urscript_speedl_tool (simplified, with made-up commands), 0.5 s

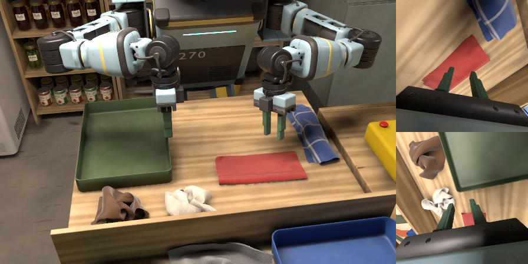R -87 674 865, 2 98 -21, -9 22 97, 36. L 204 735 922, 5 97 -25, 65 -22 -73, 38. Base. Camera 832, -1 62 78, 100 1 0

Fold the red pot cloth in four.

right: speedl(in_tool([0.065, -0.096, 0.008, -0.23, 0.01, -0.03]), a=5)
right: rq_move(171)
left: speedl(in_tool([-0.087, -0.037, 0.024, 0.15, 0.10, -0.62]), a=5)
left: rq_move(161)
set_base([0.000, 0.000, 0.000])
